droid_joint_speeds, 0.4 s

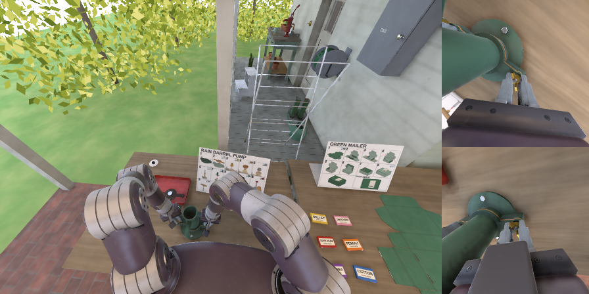R joints -44 50 53 67 79 9 -35, 315 105 59, 1 21 -98, 2 -98 -21, 18. L joints 26 34 81 59 41 16 -43, 318 269 57, 0 -21 -98, -41 89 -19, 17. Torso joints 822. Base. Camera 23 9 959, 69 6 -72, 9 -100 0

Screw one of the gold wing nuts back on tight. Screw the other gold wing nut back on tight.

[0.00, 0.02, -0.02, 0.00, 0.00, 0.00, 0.00, 0.46, -0.02, 0.01, -0.03, 0.03, -0.03, -0.02, 0.05, 0.45, 0.000, 0.000, 0.000, 0.000]
